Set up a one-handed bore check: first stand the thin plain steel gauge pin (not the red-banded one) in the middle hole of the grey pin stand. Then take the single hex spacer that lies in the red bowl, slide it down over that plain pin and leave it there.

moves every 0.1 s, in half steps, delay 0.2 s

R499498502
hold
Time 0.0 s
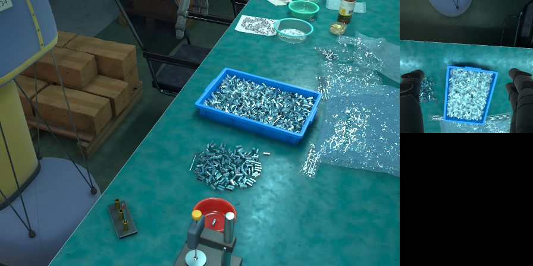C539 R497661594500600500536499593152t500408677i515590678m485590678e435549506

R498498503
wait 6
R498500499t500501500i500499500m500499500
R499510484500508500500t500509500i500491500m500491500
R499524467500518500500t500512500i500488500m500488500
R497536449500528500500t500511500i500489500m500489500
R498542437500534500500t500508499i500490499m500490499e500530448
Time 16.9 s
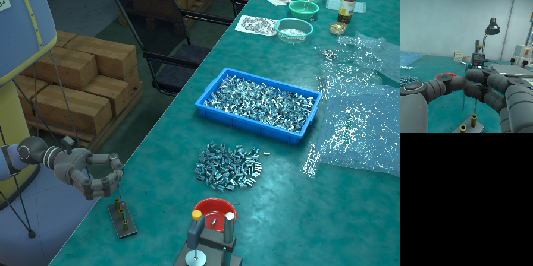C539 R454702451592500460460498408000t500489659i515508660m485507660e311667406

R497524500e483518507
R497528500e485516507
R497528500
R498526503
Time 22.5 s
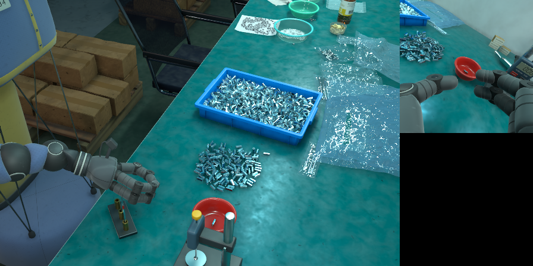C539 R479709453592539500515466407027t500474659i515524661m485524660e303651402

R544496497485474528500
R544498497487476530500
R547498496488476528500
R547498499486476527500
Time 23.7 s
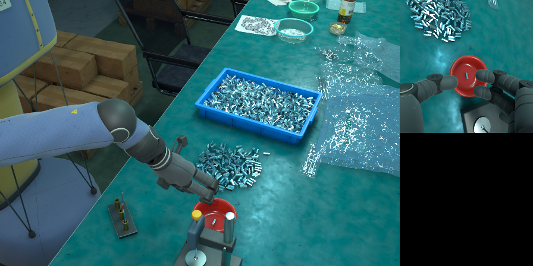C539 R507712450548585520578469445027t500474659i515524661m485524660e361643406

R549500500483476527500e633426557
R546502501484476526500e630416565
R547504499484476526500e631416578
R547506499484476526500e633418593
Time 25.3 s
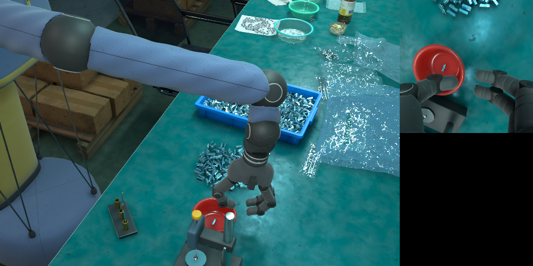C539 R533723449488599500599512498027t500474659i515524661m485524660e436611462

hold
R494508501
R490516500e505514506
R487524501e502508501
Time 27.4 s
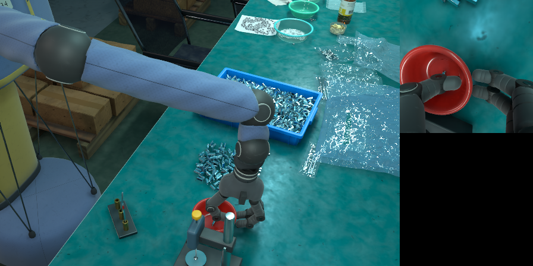C539 R528736448488599500599512498016t500480659i515518661m485519660e433614458

Rt500504500i500494500m500495500
Rt500504500i500494500m500495500
Rt500505500m500495500
Rt500505500m500495500
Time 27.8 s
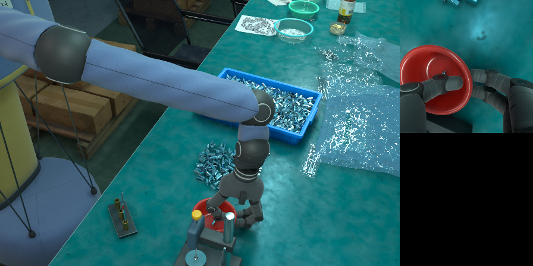C539 R528736448488599500599512498006t500484659i515511661m485513660e433614458

Rt500501499i500498499m500499499
Rt500502497i500496497m500498498
Rt500505496i500494496m500496497
Rt500506496i500494496m500495497
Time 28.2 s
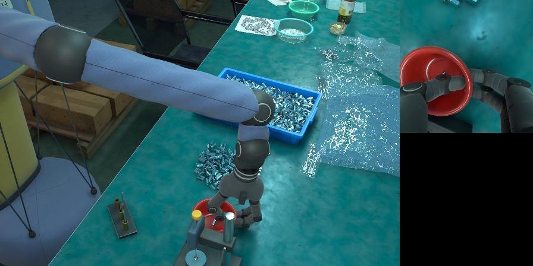C539 R528736448488599500599512498000t500487660i515508661m485509661e433614458

Rt500506496i500494497
Rm500495498
Rt500506497
hold
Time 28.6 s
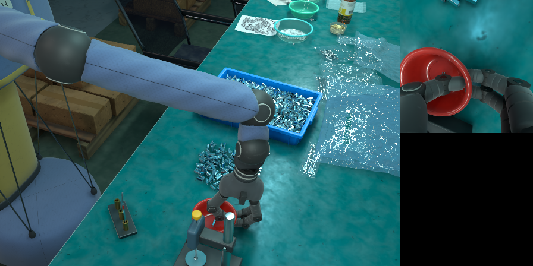C539 R528736448488599500599512498000t500488658i515506659m485508659e433614458

R498490503
R498478503
R494464508500500497500
R485454518501500496500
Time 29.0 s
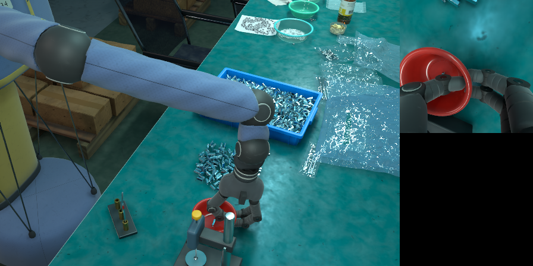C539 R528735448489599500599511498000t500488658i515506660m485508660e433614458

R474454526501500488500
R469462530499500477500
R469468534499500470500e406472407
R465470539500500466500e398482409
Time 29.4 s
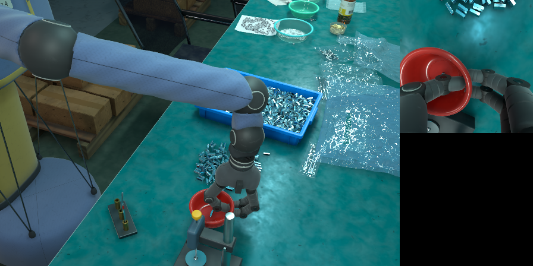C539 R526728451493600500600507498000t500488658i515506660m485508660e426608449

R463470545501500464500
R461474546502500462500
R461474546502500462500
R457478543500500461500
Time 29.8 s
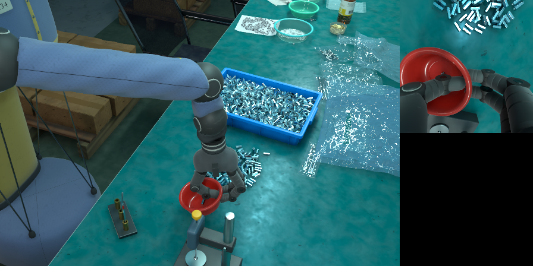C539 R519722459517599498599483498000t500488658i515506660m485508660e405602430

R457480543500498461500e402520441
R456484542500498461500
R457490543500498461500
R457498541500500461500
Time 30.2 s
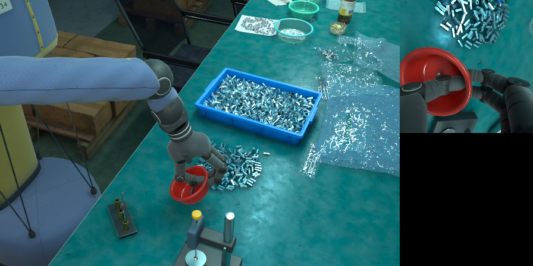C539 R511717467543590498590457498000t500488658i515506660m485508660e385605416

R458502539500500461500
R460504536500498461500e419562465
R461504534500498461500e417566471
R464502531500498461500e420570475
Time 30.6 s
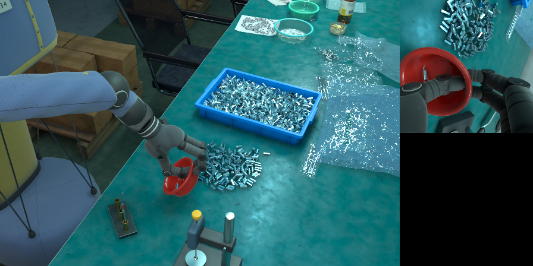C539 R503715475566575498575434499000t500488658i515506660m485508660e368614407

R464500526500500461500e423576480
R471496521499500463500e434572486
R474494516500500466500
R478492511500498466500
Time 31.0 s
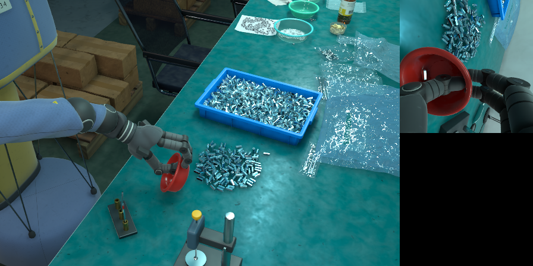C539 R496715481584555498555416499000t500488658i515506660m485508660e354626403

R481490506499498463500
R484490501499500460500
R486492500497500459500e498582513
R486496500496500461500e507578517
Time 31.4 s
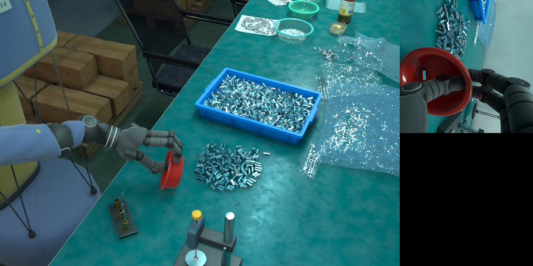C539 R491713484594534499534406499000t500488658i515506660m485508660e345640402

R486498500496502463500e512572518
R487498501497502466500i500495498m500495497
R489500502497500469500
R489502502498500472500
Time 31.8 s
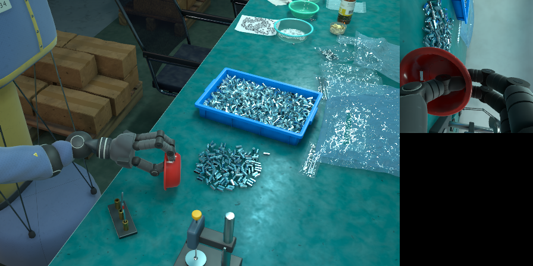C539 R488711483599510498510400499000t500488658i515506660m485508660e345654404

R490502503497502476500
R492504504498502479500
R492502504499500480500
R492502504498500482500e499544516
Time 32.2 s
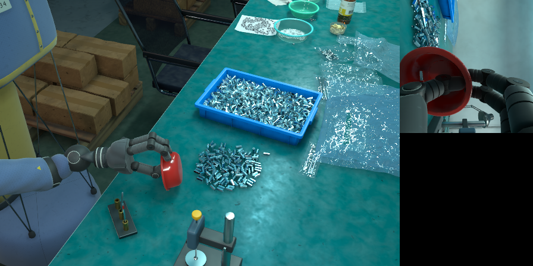C539 R486711483600491498491400500000t500488658i515506660m485508660e347664407

R493502503500502483500e492546514
R493502503499502484500e492544514
R493500503498500486500e492538514
R496500502500500490500
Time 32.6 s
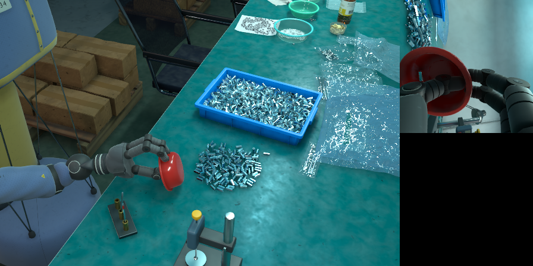C539 R485711483598479498479402500000t500488658i515506660m485508660e347673411

hold
R499496504500500497500
hold
R499498502
